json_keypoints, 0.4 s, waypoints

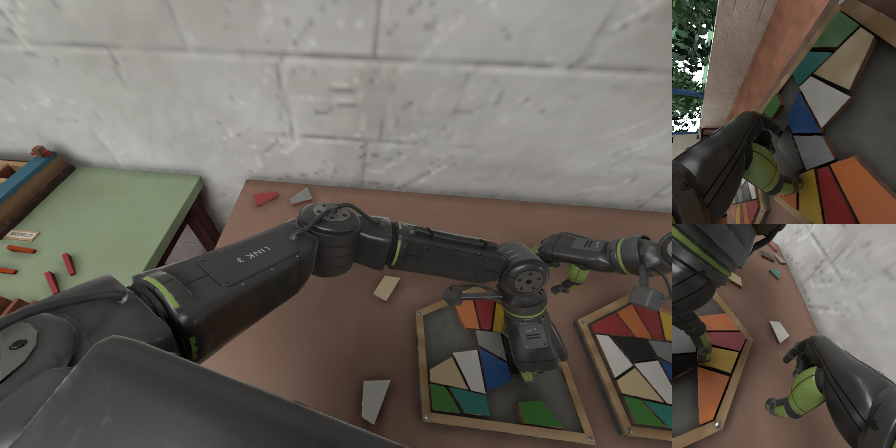R 482 -299 81, 0 0 -100, 50 86 0, 41, tips 15 8 125, 15 85 125, 6 44 74, -10 41 66, -21 39 59. L 333 -272 34, 29 -34 -90, 91 39 15, 46, tips 15 -5 124, 15 -89 125, 7 -44 74, -10 -40 66, -22 -39 60. Base. Camera 95 19 605, 58 19 -79, 31 -95 0
{"right": {"points": [481.9, -299.0, 201.1, 466.6, -325.5, 81.1, 497.3, -272.5, 81.1], "thumb": [15.3, 8.1, 124.5], "index": [14.9, 85.2, 125.3], "middle": [6.0, 43.6, 74.0], "ring": [-9.5, 40.6, 66.0], "little": [-21.3, 39.2, 59.2]}, "left": {"points": [298.4, -231.3, 141.1, 363.4, -258.7, 38.4, 303.0, -284.6, 28.6], "thumb": [14.7, -5.0, 124.4], "index": [14.9, -89.2, 125.4], "middle": [6.5, -43.7, 73.6], "ring": [-10.0, -40.0, 65.6], "little": [-21.6, -39.4, 59.7]}, "base": [0.0, 0.0, 0.000]}

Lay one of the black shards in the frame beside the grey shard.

{"right": {"points": [484.2, -290.1, 200.6, 468.8, -316.6, 80.5, 499.6, -263.6, 80.6], "thumb": [15.4, 8.2, 124.5], "index": [14.9, 85.9, 125.3], "middle": [5.8, 43.5, 73.9], "ring": [-9.5, 40.6, 66.1], "little": [-21.1, 39.3, 59.2]}, "left": {"points": [298.2, -232.0, 146.9, 362.9, -259.4, 44.2, 303.2, -285.1, 34.5], "thumb": [14.8, -5.5, 124.3], "index": [14.9, -87.1, 125.4], "middle": [6.5, -43.7, 73.7], "ring": [-10.0, -40.1, 65.0], "little": [-21.4, -39.4, 59.7]}, "base": [0.0, -0.2, 0.000]}
